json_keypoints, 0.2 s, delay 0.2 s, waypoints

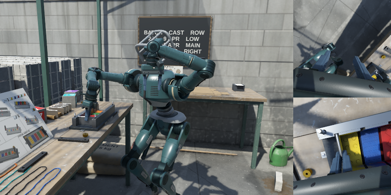R 540 -126 57, 11 -18 -98, -84 -53 0, 6. L 402 267 277, 0 0 -100, 79 -62 0, 64. Base. Camera 1289 1005 475, -74 -64 -21, -66 75 2
{"right": {"points": [526.6, -103.7, 174.1, 551.1, -119.1, 56.9, 529.5, -132.7, 57.0]}, "left": {"points": [402.2, 267.6, 397.1, 434.5, 241.1, 277.0, 368.7, 293.0, 277.1]}, "base": [0.0, 0.0, 0.000]}

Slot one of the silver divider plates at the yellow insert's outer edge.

{"right": {"points": [527.2, -104.0, 174.2, 557.5, -115.1, 56.9, 523.1, -136.7, 57.0]}, "left": {"points": [401.8, 268.5, 396.3, 434.1, 242.0, 276.3, 368.4, 293.9, 276.4]}, "base": [0.1, 0.1, 0.000]}
